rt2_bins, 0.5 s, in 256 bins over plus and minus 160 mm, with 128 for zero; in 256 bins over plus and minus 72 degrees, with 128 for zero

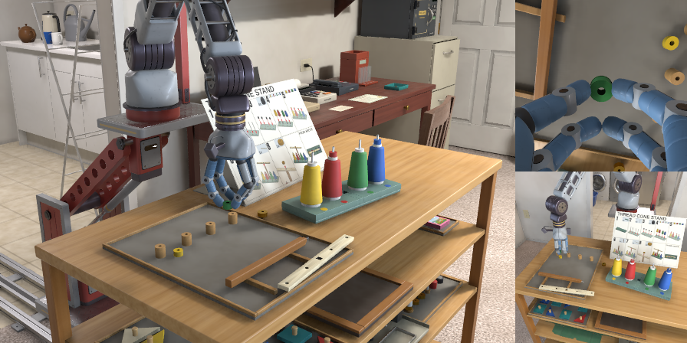R 781 -286 138, 1 0 -100, -96 -26 0, 16, tips 18 -15 146, 18 16 146, -18 8 144, -18 -8 144. Base. Camera 1521 -1093 564, -61 73 -32, 77 64 0

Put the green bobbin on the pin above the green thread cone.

0 128 221 159 128 128 138 254 128 128 128 128 128 128 128 128 128 128 129 128 128 128 128
